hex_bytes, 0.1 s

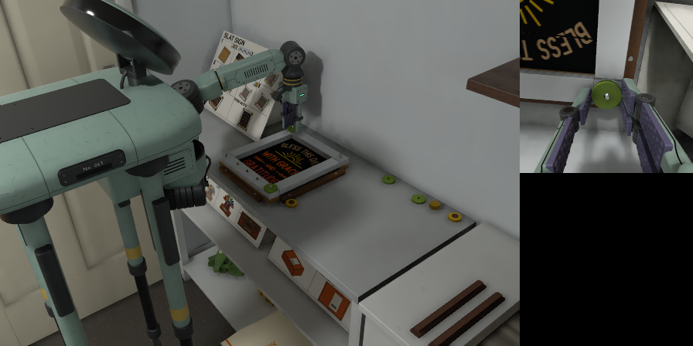R 76 790 1497, 0 100 0, -65 0 76, 37. Base. Camera 848, -3 55 84, 100 5 0

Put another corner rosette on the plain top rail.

80080080080080080091A800800800
